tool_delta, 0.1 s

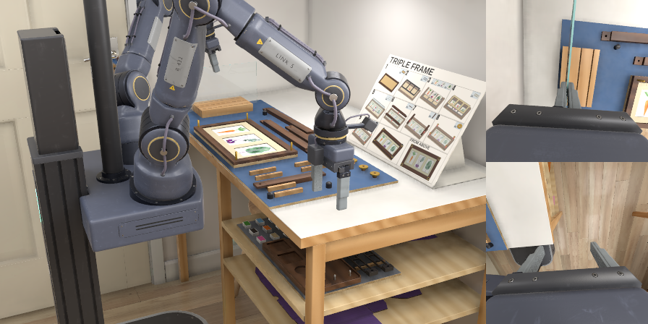R 167 532 1155, 0 100 0, 38 0 -92, 92. L -113 493 2208, 22 97 10, 39 0 -92, 3. Camera 653, -1 37 93, 100 3 0

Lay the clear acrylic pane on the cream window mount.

L501500495500500500497
